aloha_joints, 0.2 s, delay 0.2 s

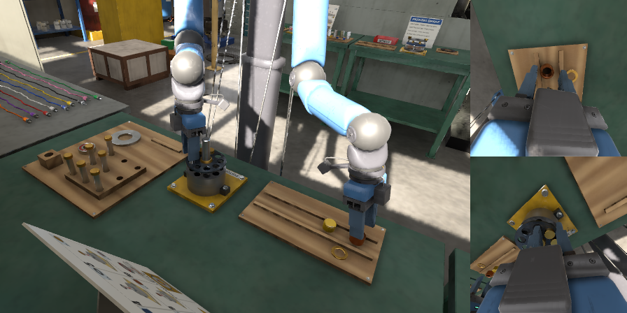R joints -40 26 75 0 -100 68, 472 116 101, 1 0 -100, -47 -88 -1, 30. L joints 43 12 85 -8 -85 33, 411 564 50, 6 25 -97, 97 -25 0, 44. Torso joints 807. Base. Camera 956 550 516, -71 -43 -55, -55 83 5
[0.747, 0.212, 1.481, -0.138, -1.477, 0.570, 0.47, -0.704, 0.453, 1.305, -0.003, -1.750, 1.190, 0.32, 0.807, 0.000, 0.000, 0.000]

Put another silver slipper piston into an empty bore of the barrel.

[0.746, 0.212, 1.481, -0.139, -1.478, 0.570, 0.48, -0.704, 0.455, 1.326, -0.003, -1.772, 1.190, 0.27, 0.807, 0.000, 0.000, 0.000]
